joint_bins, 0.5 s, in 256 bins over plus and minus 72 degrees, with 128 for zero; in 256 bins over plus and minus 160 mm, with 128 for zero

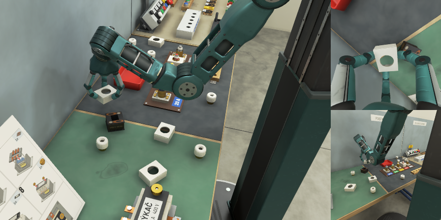R joints 8 22 99 -42 -105 -117, 491 -136 93, 4 -3 -100, -5 100 -3, 53, tips 0 -35 152, 32 18 152, -29 17 151. Torso joints 667. Base. Camera 423 771 749, -12 -77 -62, -99 10 8

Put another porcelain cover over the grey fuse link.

155 125 142 126 119 121 67 128 128 128 128 128 128 128 128 128 128 128 128 128
